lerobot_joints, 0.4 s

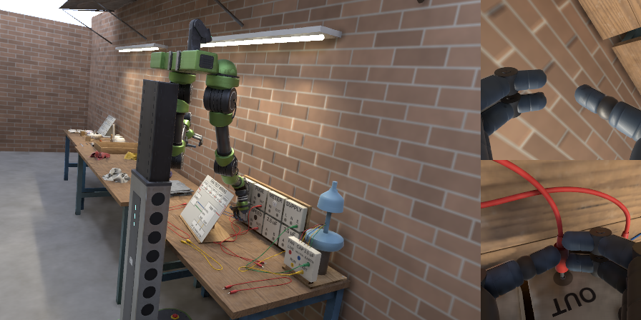R joints -40 24 44 -21 -76 -43, 490 107 44, 12 34 -93, -7 94 33, 2, tips 0 -9 126, 12 10 130, -12 10 131. L joints 59 -4 140 0 -105 -91, 360 505 419, 75 -1 -66, -48 69 -55, 24, tips 0 21 130, 12 -20 131, -12 -20 131. Torso joints 822. Base. Camera -684 -1606 808, 54 82 -19, 84 -52 13
{"right_j1.pos": -40.2, "right_j2.pos": 24.2, "right_j3.pos": 44.3, "right_j4.pos": -21.4, "right_j5.pos": -76.4, "right_j6.pos": -43.4, "right_grip.pos": 1, "right_thumb_x.pos": 0.0, "right_thumb_y.pos": -8.9, "right_thumb_z.pos": 125.7, "right_index_x.pos": 11.5, "right_index_y.pos": 9.5, "right_index_z.pos": 129.7, "right_middle_x.pos": -11.5, "right_middle_y.pos": 10.4, "right_middle_z.pos": 130.9, "left_j1.pos": 58.6, "left_j2.pos": -4.2, "left_j3.pos": 140.0, "left_j4.pos": 0.2, "left_j5.pos": -104.8, "left_j6.pos": -90.6, "left_grip.pos": 19, "left_thumb_x.pos": 0.0, "left_thumb_y.pos": 20.9, "left_thumb_z.pos": 129.5, "left_index_x.pos": 11.5, "left_index_y.pos": -20.4, "left_index_z.pos": 130.6, "left_middle_x.pos": -11.5, "left_middle_y.pos": -19.7, "left_middle_z.pos": 131.0, "t1.pos": 822.2, "forward.pos": 0.0, "left.pos": 0.0, "turn_left.pos": 0.0}

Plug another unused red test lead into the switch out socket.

{"right_j1.pos": -38.9, "right_j2.pos": 27.8, "right_j3.pos": 38.3, "right_j4.pos": -21.8, "right_j5.pos": -73.8, "right_j6.pos": -43.6, "right_grip.pos": 0, "right_thumb_x.pos": 0.0, "right_thumb_y.pos": 6.2, "right_thumb_z.pos": 114.7, "right_index_x.pos": 11.5, "right_index_y.pos": -4.6, "right_index_z.pos": 120.7, "right_middle_x.pos": -11.5, "right_middle_y.pos": -6.4, "right_middle_z.pos": 119.9, "left_j1.pos": 58.3, "left_j2.pos": -4.2, "left_j3.pos": 139.9, "left_j4.pos": 0.0, "left_j5.pos": -104.8, "left_j6.pos": -90.4, "left_grip.pos": 19, "left_thumb_x.pos": 0.0, "left_thumb_y.pos": 20.8, "left_thumb_z.pos": 129.6, "left_index_x.pos": 11.5, "left_index_y.pos": -20.9, "left_index_z.pos": 130.7, "left_middle_x.pos": -11.5, "left_middle_y.pos": -19.5, "left_middle_z.pos": 131.0, "t1.pos": 822.2, "forward.pos": 0.1, "left.pos": 0.1, "turn_left.pos": 0.0}
